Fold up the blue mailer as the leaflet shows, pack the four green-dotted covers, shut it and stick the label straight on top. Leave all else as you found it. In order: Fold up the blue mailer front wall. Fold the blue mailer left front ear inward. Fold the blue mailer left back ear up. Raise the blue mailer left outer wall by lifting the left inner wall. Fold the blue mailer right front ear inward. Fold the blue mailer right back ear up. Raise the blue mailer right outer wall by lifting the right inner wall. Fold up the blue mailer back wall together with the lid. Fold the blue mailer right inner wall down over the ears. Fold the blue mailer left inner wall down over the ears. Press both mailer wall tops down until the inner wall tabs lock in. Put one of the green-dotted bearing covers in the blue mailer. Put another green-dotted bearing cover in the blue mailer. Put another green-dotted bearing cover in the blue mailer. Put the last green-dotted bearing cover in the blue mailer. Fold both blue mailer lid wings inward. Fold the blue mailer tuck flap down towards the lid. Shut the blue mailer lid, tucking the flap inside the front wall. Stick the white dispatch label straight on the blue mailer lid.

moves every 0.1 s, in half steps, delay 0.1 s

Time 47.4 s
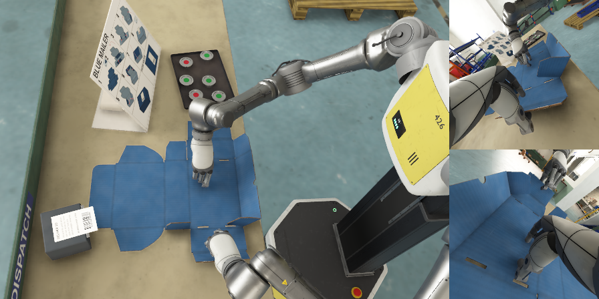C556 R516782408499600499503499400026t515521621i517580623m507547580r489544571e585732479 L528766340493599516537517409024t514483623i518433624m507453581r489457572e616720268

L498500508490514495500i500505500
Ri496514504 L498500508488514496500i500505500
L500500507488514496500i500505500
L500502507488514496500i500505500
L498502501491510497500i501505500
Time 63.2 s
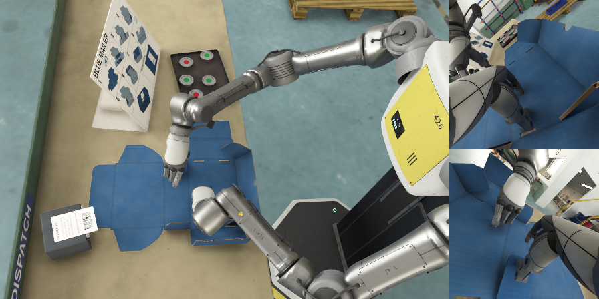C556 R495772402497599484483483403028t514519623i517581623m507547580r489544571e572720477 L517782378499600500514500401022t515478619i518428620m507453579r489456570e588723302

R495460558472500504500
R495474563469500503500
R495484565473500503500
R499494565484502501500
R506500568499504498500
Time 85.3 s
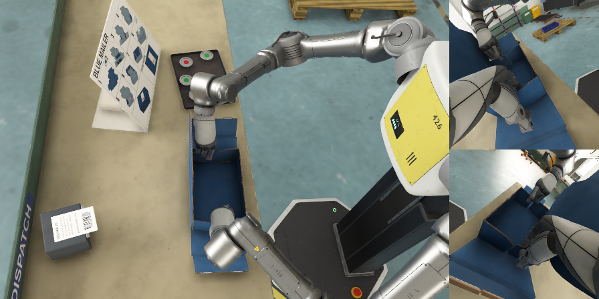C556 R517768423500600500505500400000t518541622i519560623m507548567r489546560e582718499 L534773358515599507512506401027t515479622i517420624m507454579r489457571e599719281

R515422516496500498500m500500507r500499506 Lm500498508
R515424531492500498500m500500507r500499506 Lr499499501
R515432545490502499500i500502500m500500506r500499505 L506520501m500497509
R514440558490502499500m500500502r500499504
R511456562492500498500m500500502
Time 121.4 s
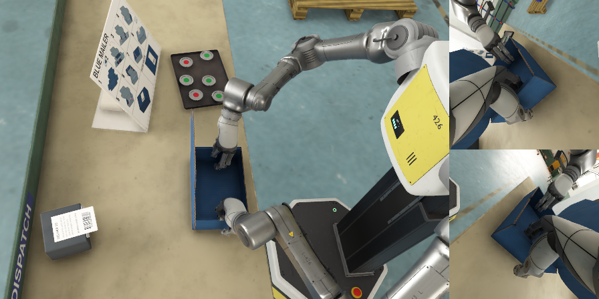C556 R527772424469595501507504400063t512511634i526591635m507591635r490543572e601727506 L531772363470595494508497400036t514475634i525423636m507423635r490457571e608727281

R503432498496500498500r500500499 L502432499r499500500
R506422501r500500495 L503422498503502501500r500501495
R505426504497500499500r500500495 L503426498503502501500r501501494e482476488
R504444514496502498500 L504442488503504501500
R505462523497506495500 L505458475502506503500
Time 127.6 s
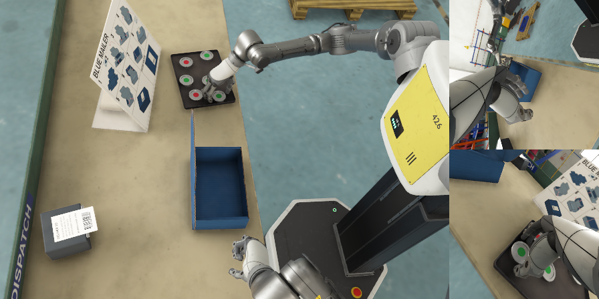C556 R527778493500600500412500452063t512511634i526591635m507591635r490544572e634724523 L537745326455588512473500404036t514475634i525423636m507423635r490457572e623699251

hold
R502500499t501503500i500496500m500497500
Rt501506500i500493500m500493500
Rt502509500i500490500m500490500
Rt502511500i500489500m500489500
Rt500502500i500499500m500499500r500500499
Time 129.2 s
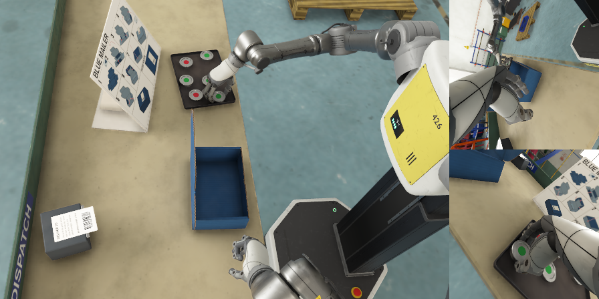C556 R527778493500600500412500452046t513519634i526582635m507582635r490545563e634724523 L537745326455588513473500404036t514475634i525423636m507423635r490457572e623699251

R503474501t501522495
R500452500t501522496r499501498
R501432497t501521496
R501430487500498500500t501522496r500501499
R501444476500494500500t501522495r500501500
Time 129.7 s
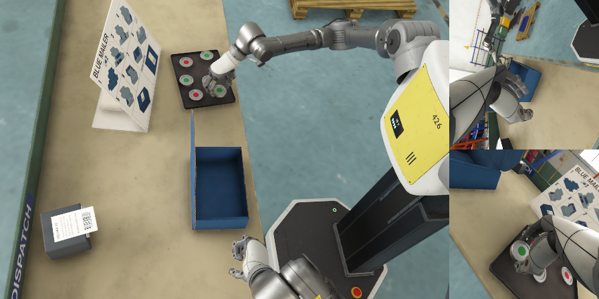C556 R527767493500600500412500452046t513519634i526582635m507582635r489546560e633721526 L536745326455588512473500404036t514475634i525423636m507423635r490457572e623699250

R498462453500488500500t501522495
R498472427500480500500t501522495e464506488
R497474407500476500500t501522496
R498476397500474500500t501522496
R497476392499472498500t501522496
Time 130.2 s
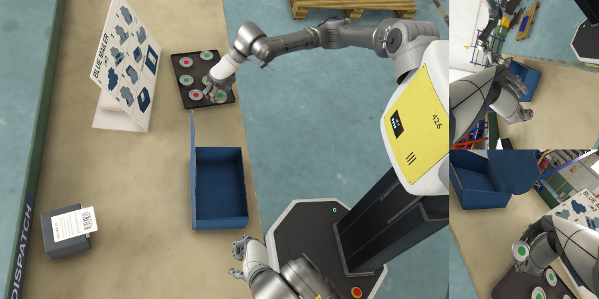C556 R526758475500600501421500439046t513519634i526582635m507582635r489547560e626720525 L536745326455588512474500404036t514475634i525423636m507423635r490457572e623699251

R498476390499472498500t501522495
R496476391498472501500t501522495
R498478390498474501500t501522495
R498482390499476498500t501522496e433518448
R498486390497478499500t501522496
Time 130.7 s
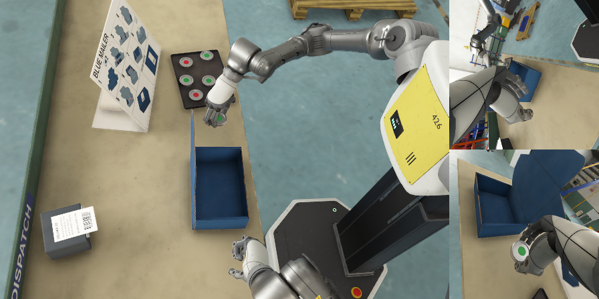C556 R525753445500600501439501421046t513519634i526582635m507582635r489547560e609722517 L536745326455588512474500404036t514475634i525423636m507423635r490457572e623699250

R497490388498480501500t501522496
R498492390498482501500t501522495
R498494390498482501500t501522495
R498498390500484500500t501522495
R498500390500484500500t501522496
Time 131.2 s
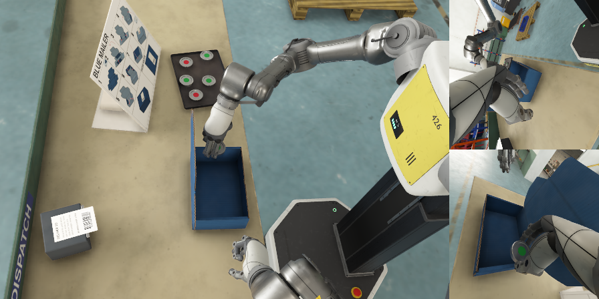C556 R523752415500600501454501411046t513519634i526582635m507582635r489547560e593726500 L537745326455588512474500404036t514475634i525423636m507423635r490457572e623699250

R496498391498484501500t501522496
R497500400498486501500t501522496e461508421
R499504417498490501500t501522496
R500514441498492501500t501522495
R501528464498494501500t501522495
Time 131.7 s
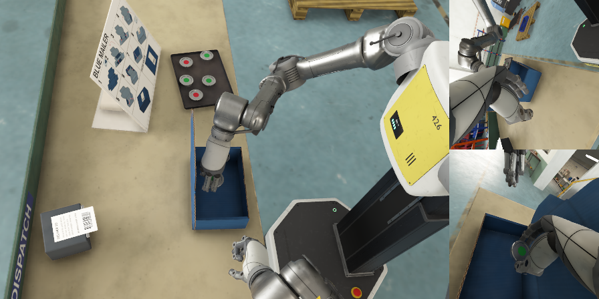C556 R522753389500600501465501406046t513519634i526582635m507582635r489547560e580728480 L536746326455588513474500404036t514475634i525423636m507423635r490457572e623699250

R502550482t501522495
R501572494t501522496
R503582501t501522496
R502576503t501522496
R502562503t501522496
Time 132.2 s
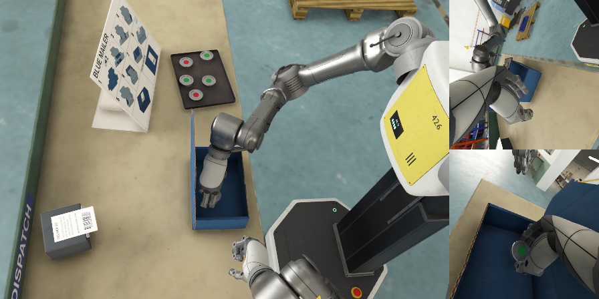C556 R522770385500600501467501406046t513519634i526582635m507581635r489547560e583732475 L537745326455588513473500404036t514475634i525423636m507423635r490457572e624699250

R502542503t501522496
R501522502t501522495
Rt501522495
Rt501522495
R504498502t501522496
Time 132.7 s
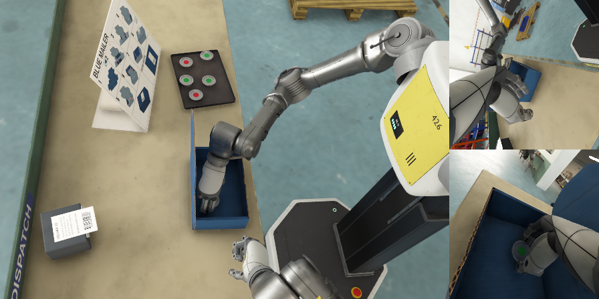C556 R522778385500600501467501406046t513519634i526582635m507582635r489547560e586735473 L537745326455588513473500404036t514475634i525423636m507423635r490457572e624699250

Rt501522496
Rt501522496
Rt501522496
R499498503t501522496
Rt501522496
R502498503t501522495
Rt501522495
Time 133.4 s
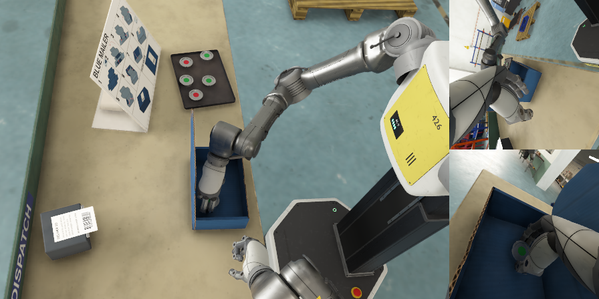C556 R522778385500600501467500406046t513519634i526582635m507581635r489547560e586735474 L537745326455588513473500404036t514475634i525423636m507423635r490457572e624699250

Rt501522496
Rt501517497i499491499m500492498
Rt500506500i500497500m500497500
Rt500499500i500501500m500501500
hold
Ri500501500m500501500
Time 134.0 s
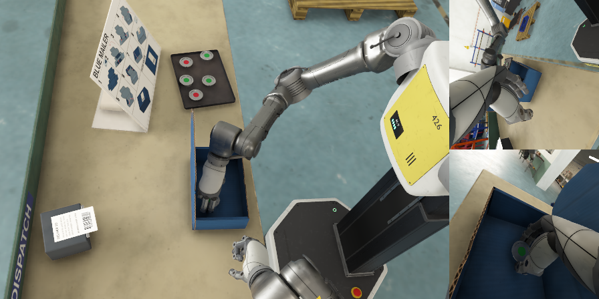C556 R522778385500600501467500406050t513517634i526583636m507583635r489547560e586735474 L537745326455588513473500404036t514475634i525423636m507423635r490457572e624699250

Rt500500499i500501500m500501500
Rt500498500i500503500m500503500
Rt499494500i500507500m500506500r500499503
Rt499494500m500506500r500497506
R501498502t499496500i499504500r500497507
Rt500499500m500502500r500498507
hold
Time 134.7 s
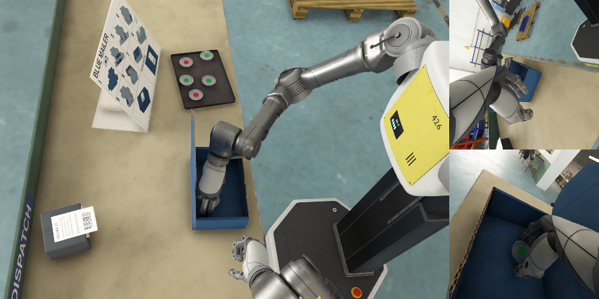C556 R522778385500600501467501406063t512511634i526590636m507590635r489544566e586735474 L537745326455588513473500404036t514475634i525423636m507423635r490457572e624699250

Rr500500503
hold
R501496502
R501482502
R501464502
R503436501
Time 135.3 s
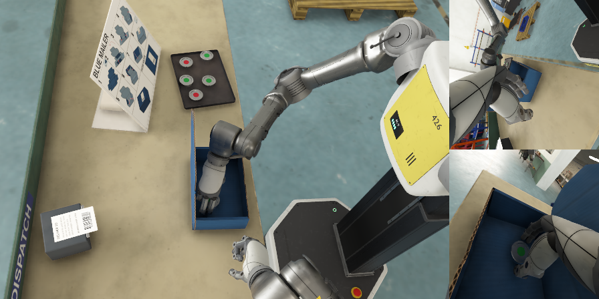C556 R522777385500600501467501406063t512511634i525591636m507591635r489543571e586734474 L537745326455588513473500404036t514475634i525423636m507423635r490457572e624699250

R502416503
R500412504
R501422509
R500440519
R500460533
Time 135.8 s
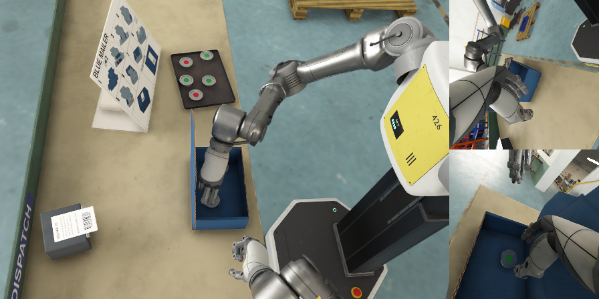C556 R522757385499600500467500406063t512511634i525591636m507591635r489543571e580729476 L537745326455588513473500404036t514475634i525423636m507423635r490457572e624699250

R500478555
R500488578e518492553
R500496595e527490564
R499498605e529484571
R497498609e531480573
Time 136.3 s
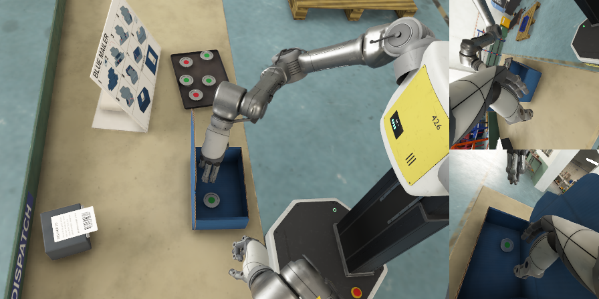C556 R521752402500600500467500406063t512511634i525591636m507591635r489543571e583725489 L537745326455588513473500404036t514475634i525423636m507423635r490457572e624699250

R498498611e533478569
R497498609 L501498502
R497500609
R497504609
R498504611
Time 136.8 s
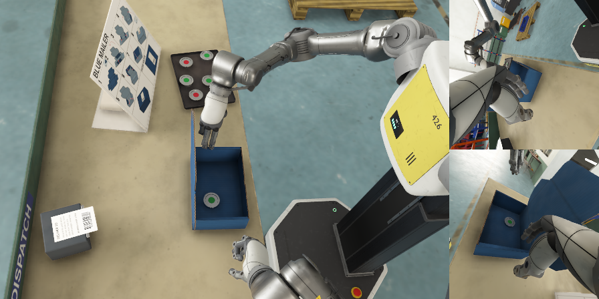C556 R520752431500600500467500406063t512511634i525591636m507591635r489543571e593719509 L536745326455588513473500404036t514475634i525423636m507423635r490457572e624699250

R498506608
R498508608
R498512608
R497512606e526482529
R497514606
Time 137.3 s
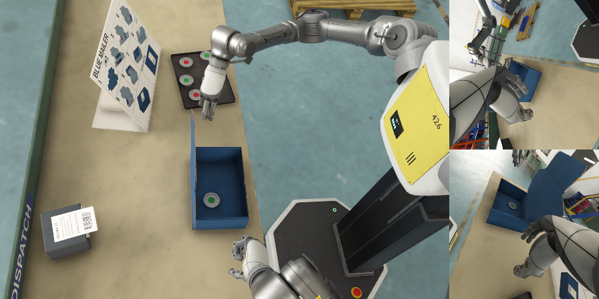C556 R519754461500600500467500406063t512511634i525591636m507591635r489543571e603711523 L536745326455588513473500404036t514475634i525423636m507423635r490457572e623699250

R497514606
R498514608
R500514607
R498512608
R497512602
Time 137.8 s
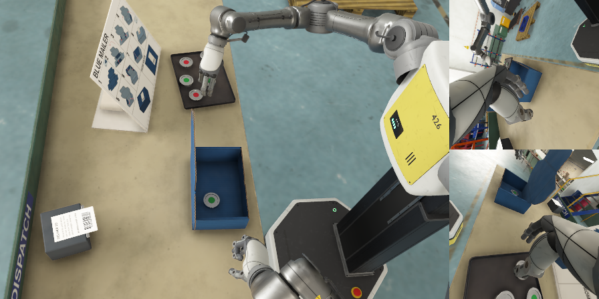C556 R518758490500600500467500406063t512511634i525591636m507591635r489543571e609706529 L536745326455588513473500404036t514475634i525423636m507423635r490457572e623699250

R497512588
R498514568
R501522542
R502532522
R504538509
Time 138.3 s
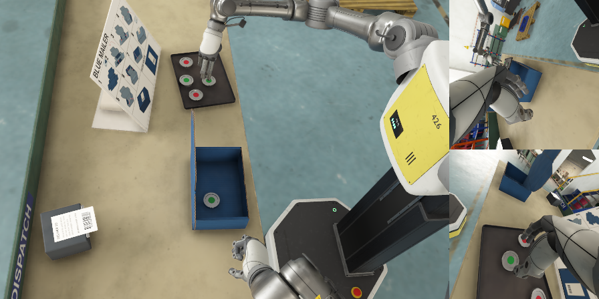C556 R517763511500600500467500406063t512511634i525591636m507591635r489543571e609704530 L536745327455588512473500404036t514475634i525423636m507423635r490457572e623699250

R501534502
R502518499
R502504499
hold
hold
hold
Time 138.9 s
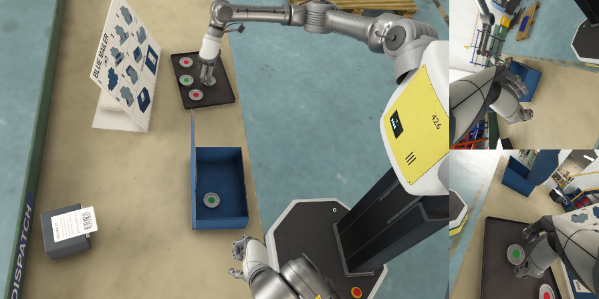C556 R517770513500600500467500406063t512511634i525591636m507591635r489543571e608706528 L536745327455588512473500404036t514475634i525423636m507423635r490457572e623699250

hold
R502498496
hold
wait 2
R502508496
R502518492
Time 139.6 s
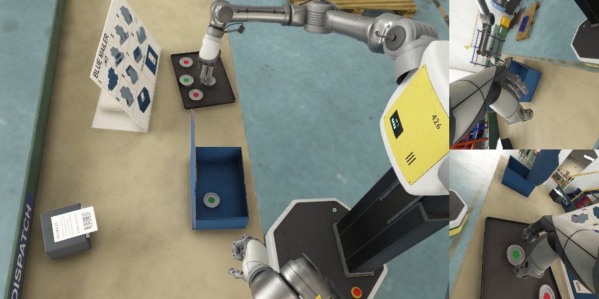C556 R517770512500600500467500406063t512511634i525591636m507591635r489543571e608707528 L536745327455588512473500404036t514475634i525423636m507423635r490457572e623699250

R500526493
R501528494
R502526496
R502518499
hold
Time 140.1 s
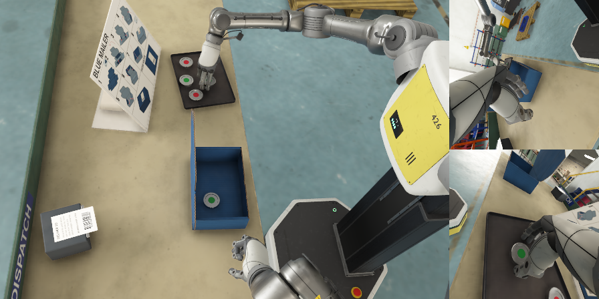C556 R517778511500600500467500406063t512511634i525591636m507591635r489543571e607710525 L536745327455588512473500404036t514475634i525423636m507423635r490457572e623699250

R502500499
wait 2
Rt501504500i500497500m500497500
Rt501507500i500493500m500493500
Rt502510500i500490500m500490500
Rt502511500i500489500m500489500
Rt500501500i500499500m500499500
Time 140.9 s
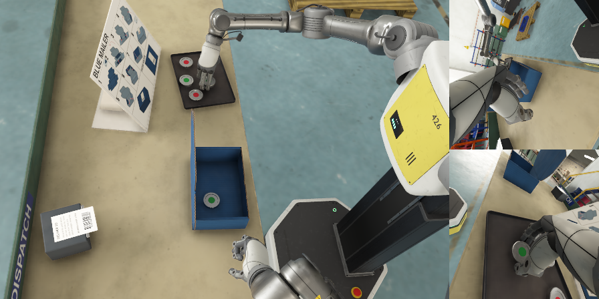C556 R517778511500600500467500406051t513517634i525585636m507584635r489543571e607710525 L536745326455588512473500404036t514475634i525423636m507423635r490457572e623699250

Rt500508499i500499499m500497499r500500499
Rt501517497i499495499m499493498r500500497
Rt501521496i499492499m499491497
Rt501519496m500490497r500500497
Rt501521496i499489498m500487497r500500497
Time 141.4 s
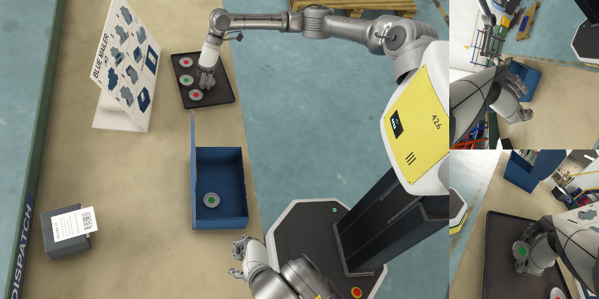C556 R517778511500600500467500406047t514520634i525583635m506583635r489543568e607710525 L536745327455588512473500404036t514475634i525423636m507423635r490457572e623699250

Rt501521496r500500497
Rt501521496r500501497
Rt501521496m500488497r500501497
Rt501521496r500501497
R502490499t501521496r500501497
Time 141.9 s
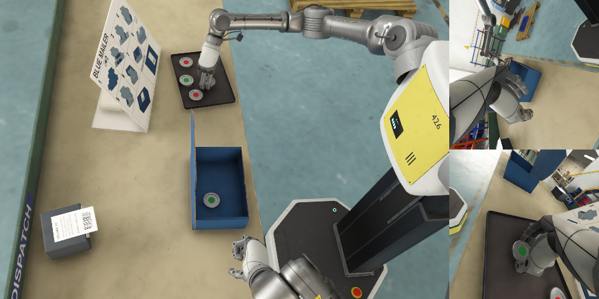C556 R517778511500600500467500406047t513519634i526582635m507583635r489544563e607710525 L536745326455588512473500404036t514475634i525423636m507423635r490457572e623699250

R502472499t501521496r500501498
R502450499t501522496r500501499
R503432498t501522496r500501499
R504432488500496500500t501522496
R507448474500494500500t501522496
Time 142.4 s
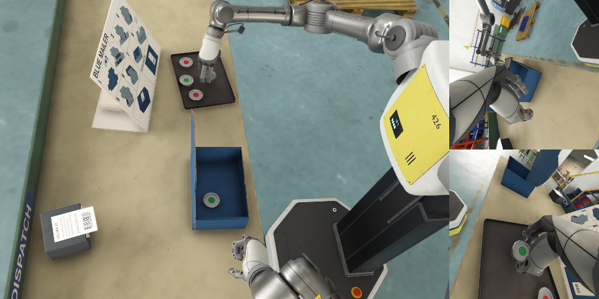C556 R517767511500600501467501405047t513519634i526582635m507583635r489546560e608707528 L536745327455588512473500404036t514475634i525423636m507423635r490457572e623699250

R507464452500490500500t501522495
R511476429499486498500t501522495
R514480408499482498500t501522495
R518480395498478501500t500521496
R519480390498478501500t500521496
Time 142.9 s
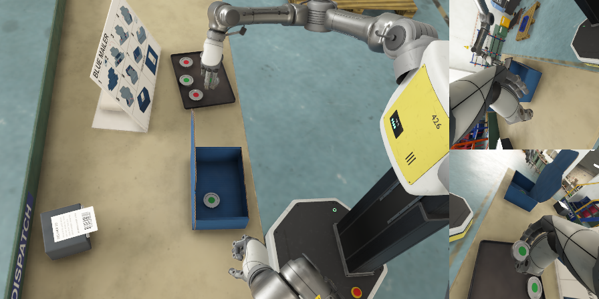C556 R520760493500600501480501402046t513520634i526582635m507583635r489546560e608705529 L536745327455588512474500404036t514475634i525423636m507423635r490457572e623699250

R518480388500478500500t500521496i499490499
R517480389499478498500t500522495
R517480389497476499500t500522495
R518482391498478501500t500522495
R517482389500480500500t500521495
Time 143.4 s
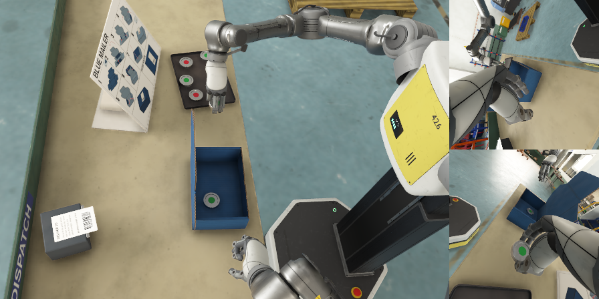C556 R524755463499600501501501400046t513520634i526582635m507583635r489546560e601709523 L536745326455588512473500404036t514475634i525423636m507423635r490457572e623699250

R517484389499480498500t500521495
R518486391497480499500t500521495
R519490390498482501500t500522496
R519492390498484501500t500522496
R518494388498486501500t500521496
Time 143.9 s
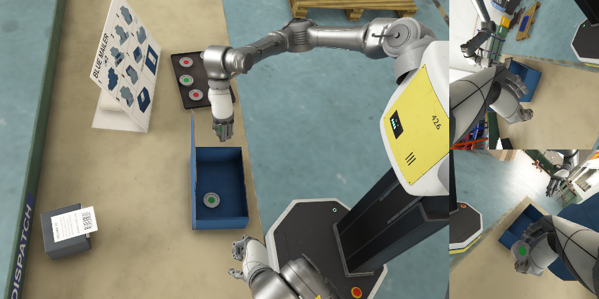C556 R528752433499600501519501402046t513519634i526582635m507583635r489546560e590714511 L536745326455588512474500404036t514475634i525423636m507423635r490457572e623699250

R517496389500488500500t500522495
R517498389499488498500t500522495
R518498391497488499500t500522495
R518498391498488501500t500522495
R519498393498488501500t500522495
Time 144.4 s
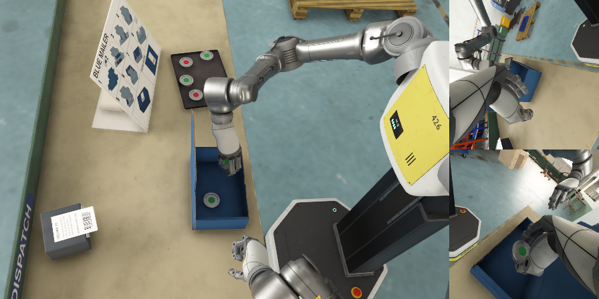C556 R532752403500600501530501405046t513519634i526582635m507583635r489546560e578718492 L536745326455588512474500404036t514475634i525423636m507423635r490457572e623699250

R517500401498488501500t500521495
R515504416498492501500t500521495
R510514439498494501500t500521495
R508528461498496501500t500522496
R505548482t500521496
